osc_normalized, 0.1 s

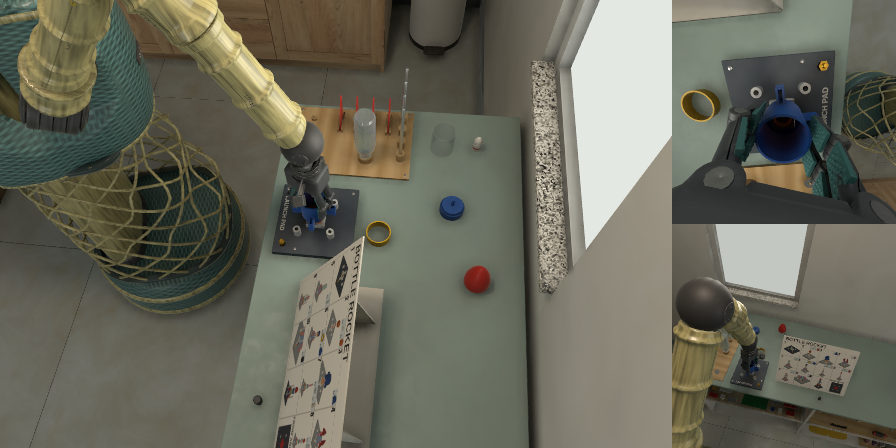R 559 -427 99, -1 1 -100, -79 61 1, 57. Base. Camera 576 -1101 1236, 2 47 -88, 99 -16 -6

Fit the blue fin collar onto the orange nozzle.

[0.001, -0.001, -0.010, 0.000, 0.000, 0.000, 0.16, 0.000, 0.000, 0.000]
